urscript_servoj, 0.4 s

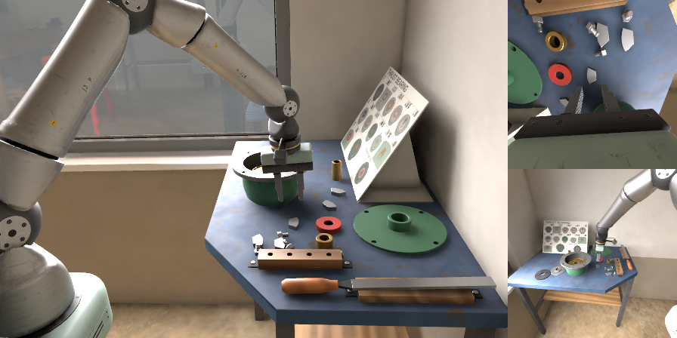R joints 36 38 -16 97 16 41 -59, 424 -419 84, 8 -7 -99, 1 100 -7, 35. Torso joints 519. Camera -461 -428 553, 91 9 -41, 8 -100 -5
servoj([0.6367, 0.6685, -0.2712, 1.6857, 0.2726, 0.7220, -1.0326])
rq_move(173)
set_torso([0.519])

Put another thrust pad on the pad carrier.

servoj([0.6590, 0.7154, -0.2548, 1.7059, 0.2926, 0.6471, -1.0424])
